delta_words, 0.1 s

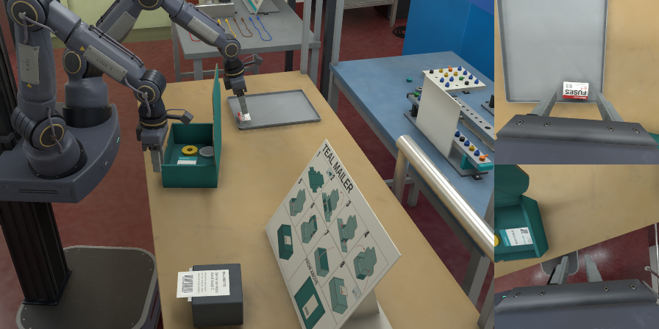R -236 815 1199, 0 100 0, -5 0 -100, 30. L -17 911 1705, 21 98 3, 14 0 -99, 76. Base. Camera 977, 0 56 83, 100 0 0

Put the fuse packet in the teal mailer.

R right 0 L near 2 B500500500
